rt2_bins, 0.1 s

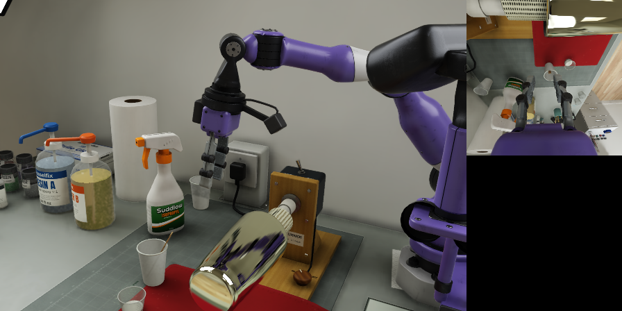R 357 221 221, 12 7 -99, -11 99 6, 33. Camera 0 805 507, 45 -82 -35, -87 -49 2

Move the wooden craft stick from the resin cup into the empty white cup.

0 140 133 117 128 126 132 153
